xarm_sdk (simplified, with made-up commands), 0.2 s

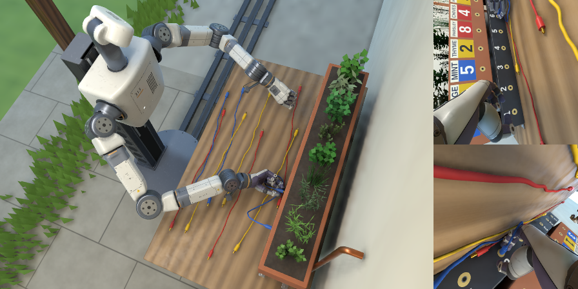R 732 -116 42, 98 -9 -16, -1 84 -54, 28, tips 15 26 124, 23 68 125, 7 69 125, -10 41 65, -22 40 58. L 649 296 90, 57 48 -67, -65 76 0, 16, tips 17 -25 107, 17 -69 108, 6 -43 74, -10 -40 66, -21 -39 60. Base. Camera 799 -553 1422, -26 35 -90, 91 40 -10
right.set_servo_cartesian([732.3, -115.7, 42.1, -106.1, 55.5, -108.7])
right.set_gripper_position(245)
right.move_thumb(15.4, 25.9, 123.9)
right.move_index(23.5, 68.3, 125.2)
right.move_middle(6.5, 68.9, 125.4)
right.move_ring(-10.0, 41.1, 64.9)
right.move_little(-22.2, 40.1, 58.1)
left.set_servo_cartesian([649.2, 295.8, 89.7, 179.9, 47.9, -139.8])
left.set_gripper_position(139)
left.move_thumb(17.2, -25.4, 106.7)
left.move_index(17.0, -68.8, 107.9)
left.move_middle(6.0, -43.3, 74.4)
left.move_ring(-9.9, -40.3, 65.6)
left.move_little(-21.4, -38.7, 59.8)
base.move(0.0, 0.0, 0.0)

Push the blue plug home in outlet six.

right.set_servo_cartesian([714.7, -113.2, 54.1, -106.0, 55.5, -108.7])
right.set_gripper_position(236)
right.move_thumb(15.4, 26.2, 123.9)
right.move_index(23.3, 67.7, 125.0)
right.move_middle(6.4, 68.5, 125.2)
right.move_ring(-10.0, 40.0, 65.4)
right.move_little(-22.0, 40.2, 58.2)
left.set_servo_cartesian([649.1, 295.8, 89.7, 179.9, 47.9, -139.8])
left.set_gripper_position(141)
left.move_thumb(17.2, -25.5, 106.7)
left.move_index(17.1, -68.3, 107.9)
left.move_middle(6.0, -43.4, 74.5)
left.move_ring(-10.3, -40.4, 65.2)
left.move_little(-21.2, -38.7, 59.9)
base.move(0.0, 0.1, 0.0)
